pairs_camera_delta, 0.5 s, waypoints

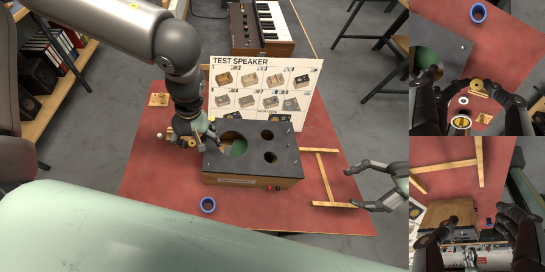R 431 146 509, -57 38 73, -12 84 -52, 70, tips 0 -45 145, 23 44 147, 0 43 147, -23 43 147. L -37 21 536, -1 53 85, -96 23 -15, 21, tips 0 20 144, 23 -78 145, 0 -18 145, -23 -79 145. Base. Camera 1473, 0 -53 -85

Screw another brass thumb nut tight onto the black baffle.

R: position x=-1 y=+0 z=+0 grip=+1 thumb thumb_x=+0 thumb_y=+0 thumb_z=+0 index index_x=+0 index_y=+0 index_z=+0 middle middle_x=+0 middle_y=+0 middle_z=+0 ring ring_x=+0 ring_y=+1 ring_z=+0 | L: position x=+45 y=+43 z=-11 rotation rx=+0.0 ry=-9.8 rz=-16.3 grip=-14 thumb thumb_x=+0 thumb_y=-19 thumb_z=-8 index index_x=+0 index_y=-1 index_z=-1 middle middle_x=+0 middle_y=+28 middle_z=-13 ring ring_x=+0 ring_y=+0 ring_z=+0 | base forward=+1 left=+0 turn_left=+0.0
